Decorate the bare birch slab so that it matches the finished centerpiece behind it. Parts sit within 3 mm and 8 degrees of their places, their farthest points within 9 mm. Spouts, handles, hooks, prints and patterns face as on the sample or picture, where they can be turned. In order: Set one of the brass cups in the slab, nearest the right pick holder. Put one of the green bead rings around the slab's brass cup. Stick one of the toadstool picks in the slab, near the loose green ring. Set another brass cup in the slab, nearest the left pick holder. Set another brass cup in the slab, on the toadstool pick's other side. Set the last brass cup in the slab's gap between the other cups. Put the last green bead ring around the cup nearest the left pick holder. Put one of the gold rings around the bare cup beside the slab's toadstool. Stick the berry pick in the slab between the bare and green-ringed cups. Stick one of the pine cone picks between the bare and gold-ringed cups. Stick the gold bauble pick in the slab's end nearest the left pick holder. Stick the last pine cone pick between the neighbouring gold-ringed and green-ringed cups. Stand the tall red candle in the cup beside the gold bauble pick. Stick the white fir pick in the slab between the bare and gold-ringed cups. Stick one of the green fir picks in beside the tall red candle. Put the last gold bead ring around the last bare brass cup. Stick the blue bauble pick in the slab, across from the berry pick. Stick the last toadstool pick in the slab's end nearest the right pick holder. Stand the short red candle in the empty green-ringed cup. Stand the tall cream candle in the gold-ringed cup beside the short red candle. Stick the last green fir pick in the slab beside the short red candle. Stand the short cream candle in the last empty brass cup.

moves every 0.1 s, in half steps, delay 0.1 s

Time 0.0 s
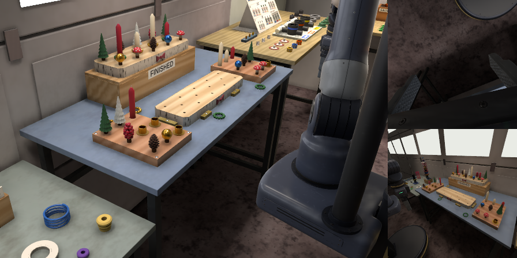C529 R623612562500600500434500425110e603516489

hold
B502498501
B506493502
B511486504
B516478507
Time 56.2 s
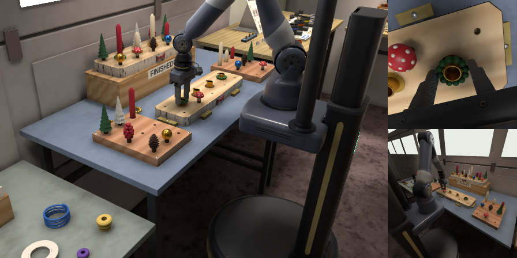C529 R496654582500600500449500414049e542526578

R502510500
hold
hold
R502500502500500500511
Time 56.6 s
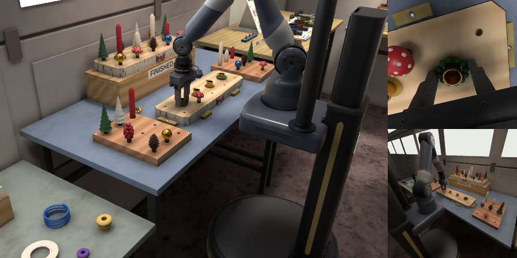C529 R496656582500600500449500414049e541526578

hold
hold
hold
R500486500
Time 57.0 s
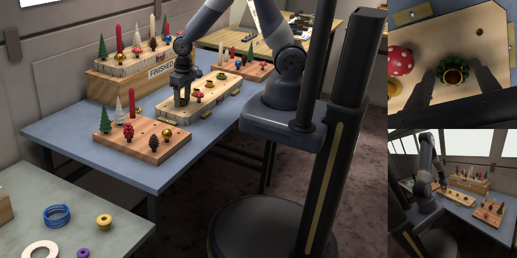C529 R496656582500600500449500414060e541526578

R498462500
R484452501
R460458502
R430474505
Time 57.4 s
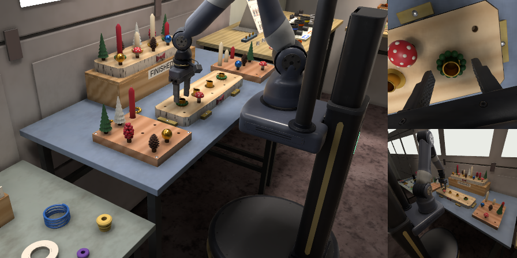C529 R493649582500600500449500414060e545524578

R404490505
R390502505
R388508505
R392516507
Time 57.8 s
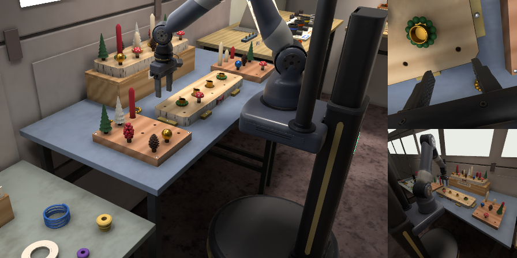C529 R475647583500600500449500414060e536530578

R400524507500502502500
R420532504
R450538504
R478530503
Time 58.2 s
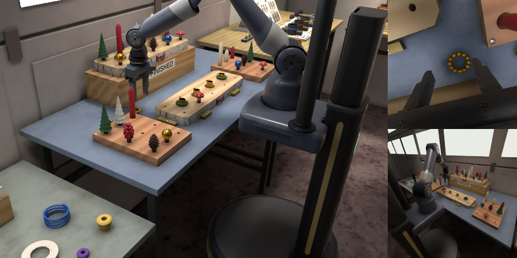C529 R452653583500600500449500414060e520546579

R494514502
hold
hold
hold
